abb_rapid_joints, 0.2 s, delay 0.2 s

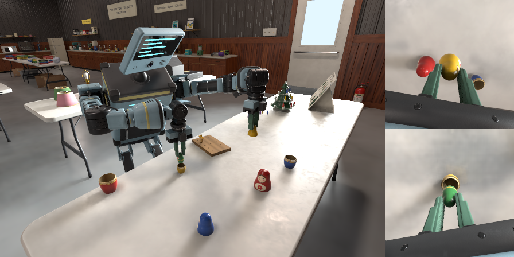R joints 126 5 -90 88 -88 91 -97, 481 52 105, 0 0 -100, 0 100 0, 21. L joints 135 39 -83 63 -89 106 -138, 633 342 230, 0 0 -100, -30 95 0, 28. Torso joints 303. Base. Camera 1275 -304 598, -81 43 -39, 48 88 -3
T_ROB_R: MoveAbsJ [125.7,4.7,-89.7,88.0,-88.2,90.7,-96.7], vmax, fine, tool0;
T_ROB_R: g_MoveTo 20.5;
T_ROB_L: MoveAbsJ [134.5,39.0,-83.1,63.2,-88.7,106.1,-137.5], vmax, fine, tool0;
T_ROB_L: g_MoveTo 28.4;
Set_torso [302.6];
Set_base [0.0,0.0,0.0];

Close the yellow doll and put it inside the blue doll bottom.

T_ROB_R: MoveAbsJ [125.1,4.6,-90.1,88.2,-88.9,90.1,-96.4], vmax, fine, tool0;
T_ROB_R: g_MoveTo 0.3;
T_ROB_L: g_MoveTo 0.1;
